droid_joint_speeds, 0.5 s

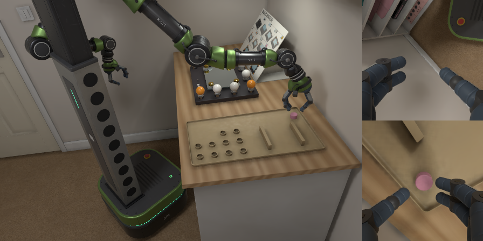R joints 46 34 53 -17 -50 -152, 510 -700 859, 0 1 -100, -39 92 1, 35, tips 0 -27 145, 12 26 147, -12 25 147. L joints -1 -51 132 0 -97 1, 164 219 842, 39 0 -92, -92 0 -39, 46, tips 0 32 145, 12 -31 147, -12 -30 147. Torso joints 692. Base. Camera -439 -1171 1594, 46 65 -61, 75 -65 -12

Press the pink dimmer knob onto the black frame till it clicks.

[0.00, 0.02, -0.09, -0.02, 0.08, 0.04, 0.72, 0.000, 0.000, 0.000, 0.000, 0.000, 0.000, 0.000, 0.000, 0.000, -0.01, 0.00, 0.00, 0.00, 0.00, 0.01, 0.64, 0.000, 0.000, 0.000, 0.000, 0.000, 0.000, 0.000, 0.000, 0.000, 0.000, 0.000, 0.000, 0.000]
